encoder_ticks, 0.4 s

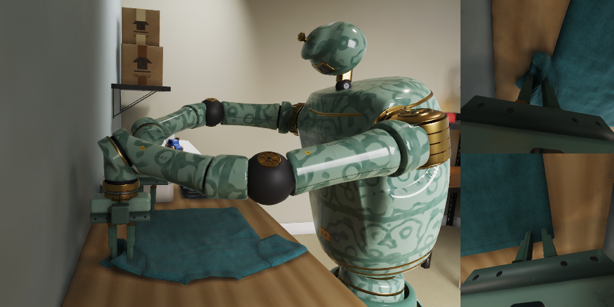R joints 111 25 -105 74 -111 93 -69, 634 -152 19, 0 0 -100, 100 0 0, 19. L joints 92 6 -62 46 101 -120 -15, 685 108 15, -1 0 -100, -100 1 1, 20. Torso joints 160. Base. Camera 643 792 337, -24 -96 -16, -97 24 5
3310,2327,856,2892,784,3103,1262,19,3092,2117,1346,2576,3198,679,1879,20,160,0,0,2048

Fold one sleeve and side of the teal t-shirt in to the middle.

3311,2334,856,2910,781,3102,1272,9,3084,2129,1345,2604,3215,664,1901,9,160,0,0,2048
